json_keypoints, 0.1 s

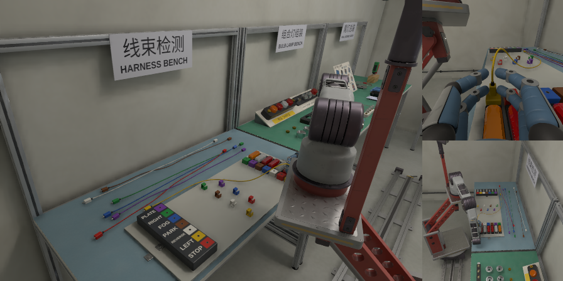R 276 -336 873, 35 93 -8, 94 -35 0, 10, tips 18 -14 146, 18 12 146, -18 15 146, -18 -15 147. Base. Camera 236 792 1527, 33 -84 -44, -93 -38 3
{"arm": {"points": [233.3, -448.0, 882.4, 261.6, -330.9, 872.6, 289.5, -341.4, 872.5], "thumb": [18.1, -13.6, 146.3], "index": [18.4, 12.2, 145.8], "middle": [-18.4, 14.8, 146.4], "ring": [-18.4, -14.7, 146.6]}, "base": [0.0, 0.0, 0.000]}

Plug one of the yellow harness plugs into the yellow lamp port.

{"arm": {"points": [232.6, -460.2, 925.9, 254.0, -344.4, 896.2, 289.8, -357.2, 896.2], "thumb": [18.1, -16.9, 146.5], "index": [18.4, 17.3, 146.2], "middle": [-18.4, 17.7, 146.4], "ring": [-18.4, -18.1, 146.6]}}
